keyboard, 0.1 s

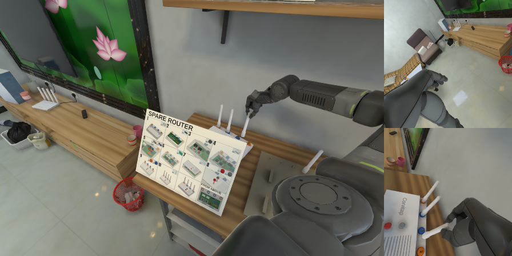R 281 437 603, -1 100 3, -28 -3 96, 1, tips 16 35 124, 17 58 125, 6 45 63, -10 43 56, -22 41 51. L -511 214 -121, 0 100 0, 76 0 -65, 96, tips 15 12 123, 21 -106 124, 4 -106 125, -13 -107 122, -28 -104 102. Base. Head -39 40. Camera 639, 1 66 75, 100 -1 0

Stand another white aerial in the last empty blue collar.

R> a3 f2 w3 x1
